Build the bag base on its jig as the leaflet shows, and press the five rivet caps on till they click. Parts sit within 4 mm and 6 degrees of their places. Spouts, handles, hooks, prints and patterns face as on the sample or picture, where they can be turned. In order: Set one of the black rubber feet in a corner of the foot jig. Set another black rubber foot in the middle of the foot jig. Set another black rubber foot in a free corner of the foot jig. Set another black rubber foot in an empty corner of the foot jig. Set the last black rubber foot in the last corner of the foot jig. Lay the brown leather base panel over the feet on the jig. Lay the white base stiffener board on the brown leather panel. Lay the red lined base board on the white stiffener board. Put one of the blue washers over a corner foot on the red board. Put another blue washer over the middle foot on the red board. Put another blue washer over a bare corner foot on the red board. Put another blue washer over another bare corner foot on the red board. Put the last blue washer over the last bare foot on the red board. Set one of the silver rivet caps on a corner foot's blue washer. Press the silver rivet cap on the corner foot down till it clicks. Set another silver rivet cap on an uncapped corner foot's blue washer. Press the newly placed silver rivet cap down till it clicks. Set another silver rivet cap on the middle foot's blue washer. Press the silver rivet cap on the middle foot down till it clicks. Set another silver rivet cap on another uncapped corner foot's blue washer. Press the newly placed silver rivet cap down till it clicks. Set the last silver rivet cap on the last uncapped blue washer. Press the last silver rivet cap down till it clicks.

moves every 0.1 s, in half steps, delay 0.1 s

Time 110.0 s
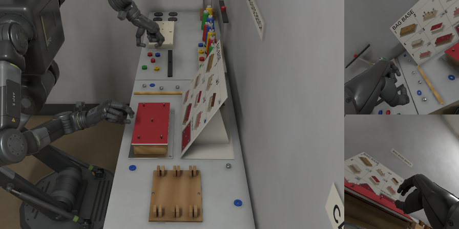C535 R455684511591541497541409494018t516530625i524563625m506563625r490540566l478539559e377655445 L471666602500600500400500504020t517478606i517429608m507457574r490459566l479461560e436598680

R519456375500500516500 L495558450
R520456379501500533500 L493564448
R518458389500500547500 L492566446
R517462402498498556500 L493564448500500500500
R517464412499498562500 L493564448e537542434
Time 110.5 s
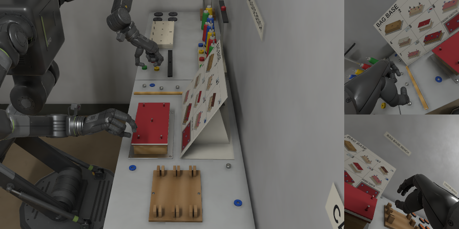C535 R459676483578562498562422495018t515530625i524563625m506563625r490540566l478539559e372624434 L470680589500600500400500504020t517478606i517429608m507457574r490459566l479461560e445606668

R517466418500500564500 L493564448e532542431
R514468423501500561500e474378522 L493562450e525544437
R512470426503500559500e507376529 L493558452e520546442
R516472423503500559500e547358547 L494556456e515544447
R519468422502498557500 L495550460e511540450
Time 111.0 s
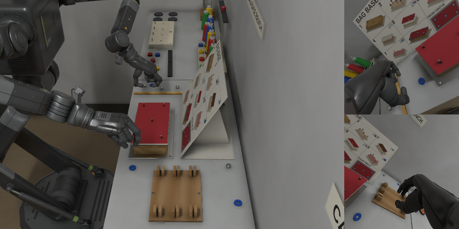C535 R461670462536593499593464495018t515530625i524563625m506563625r490540566l478539559e364589437 L468696576500600500400500504020t517478606i517429608m507457574r490459566l479461560e453617652

R524468425501498551500 L497542468
R522468425501498543500 L498534474
R515474439500500529500 L498524480
R507482459501500512500 L497514488
R500490480 L494506493
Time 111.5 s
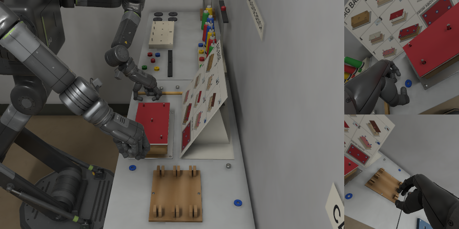C535 R465664444500600500600500496018t515530625i524563625m506563625r490540566l478539559e387560455 L467706569500600500400500504020t517478606i517429608m507457574r490459566l479461560e455625642

hold
hold
L501498504
R498498502
hold
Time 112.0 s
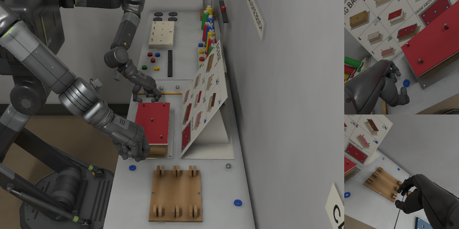C535 R465663442500600500600500496018t515530625i524563625m506563625r490540566l478539559e388560456 L467706568500600500400500504020t517478606i517429608m507457574r490459566l479461560e455626641

hold
hold
R497498503
hold
hold
R498496502
